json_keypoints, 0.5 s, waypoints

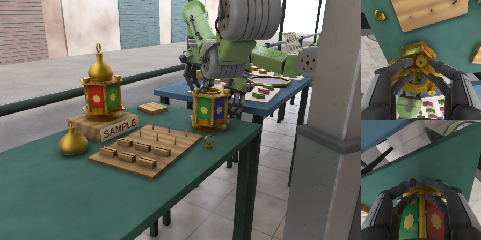R 491 -45 41, -7 37 -93, -98 -18 0, 16, tips 19 -16 146, 18 16 147, -18 17 146, -18 -16 146. L 467 94 167, 4 -12 -99, 92 38 0, 31, tips 18 23 146, 18 -24 146, -18 -23 146, -18 23 146. Base. Camera -495 582 422, 87 -37 -34, -39 -92 0
{"right": {"points": [498.9, -88.8, 152.9, 508.9, -41.7, 41.5, 473.3, -48.3, 41.4], "thumb": [18.8, -16.1, 146.5], "index": [18.4, 16.1, 146.8], "middle": [-18.4, 16.7, 146.4], "ring": [-18.4, -16.5, 146.3]}, "left": {"points": [461.9, 108.3, 285.9, 490.6, 104.1, 166.7, 443.6, 84.8, 166.9], "thumb": [18.3, 23.3, 146.3], "index": [18.4, -23.6, 146.0], "middle": [-18.4, -23.0, 146.4], "ring": [-18.4, 22.7, 146.4]}, "base": [0.0, 0.0, 0.000]}

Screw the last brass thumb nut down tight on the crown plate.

{"right": {"points": [496.9, -87.1, 146.6, 507.4, -40.9, 34.9, 471.8, -47.4, 34.7], "thumb": [18.8, -16.2, 146.5], "index": [18.4, 16.4, 146.9], "middle": [-18.4, 19.7, 149.0], "ring": [-18.4, -16.4, 146.9]}, "left": {"points": [464.2, 110.8, 285.5, 479.6, 134.6, 166.2, 476.6, 84.0, 166.5], "thumb": [18.3, 23.1, 146.3], "index": [18.4, -23.9, 146.2], "middle": [-18.4, -22.3, 146.6], "ring": [-18.4, 22.2, 146.2]}, "base": [0.6, 0.4, 0.000]}
